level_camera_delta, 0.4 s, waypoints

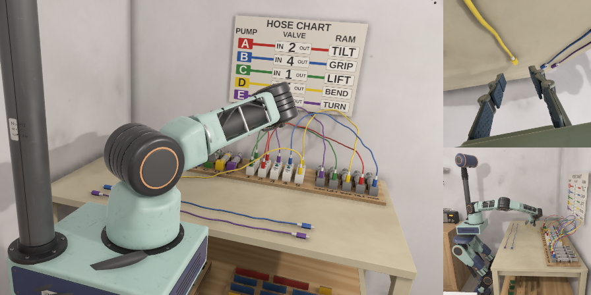R -184 441 1146, -81 57 -11, 14 0 -99, 51. Camera 1295, 2 31 95, 100 -7 0

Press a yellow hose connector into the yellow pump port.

R491533500500496500473
